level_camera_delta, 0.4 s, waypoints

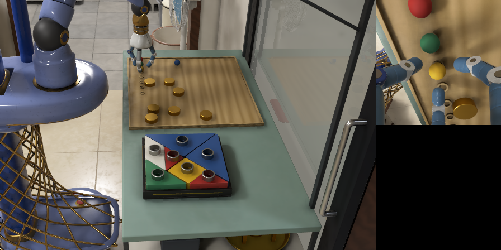R -149 915 1708, 0 100 0, 82 0 -58, 47, tips 0 -32 147, 27 15 147, -27 16 147. Base. Camera 1796, 3 58 82, 100 -5 0

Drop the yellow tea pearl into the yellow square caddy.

R499507499500500500498t500501500i499499500m501499500
